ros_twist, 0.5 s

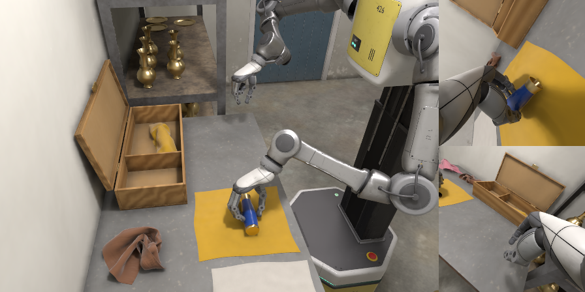R 488 -131 133, 5 19 -98, 97 21 9, 7, tips 16 34 134, 16 68 135, 7 47 80, -11 44 71. L 555 339 29, 0 38 -92, -100 0 0, 39, tips 14 -20 134, 25 -75 136, 7 -76 135, -11 -72 131. Base. Camera 709 925 742, -9 -78 -61, -99 12 0

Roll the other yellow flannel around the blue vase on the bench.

right_twist: {linear: {x: 0.000, y: 0.000, z: 0.000}, angular: {x: 0.00, y: 0.00, z: 0.00}}
right_gripper: {position: 0.007}
right_thumb: {thumb_x: 0.000, thumb_y: 0.000, thumb_z: 0.000}
right_index: {index_x: 0.000, index_y: 0.000, index_z: 0.000}
right_middle: {middle_x: 0.000, middle_y: 0.000, middle_z: 0.000}
right_ring: {ring_x: 0.000, ring_y: 0.000, ring_z: 0.000}
left_twist: {linear: {x: 0.000, y: 0.000, z: 0.000}, angular: {x: 0.00, y: 0.00, z: 0.00}}
left_gripper: {position: 0.063}
left_thumb: {thumb_x: -0.003, thumb_y: 0.018, thumb_z: 0.000}
left_index: {index_x: 0.000, index_y: -0.028, index_z: 0.000}
left_middle: {middle_x: 0.000, middle_y: -0.027, middle_z: 0.000}
left_ring: {ring_x: 0.000, ring_y: -0.034, ring_z: 0.000}
cmd_vel: {linear: {x: 0.000, y: 0.000}, angular: {z: 0.000}}
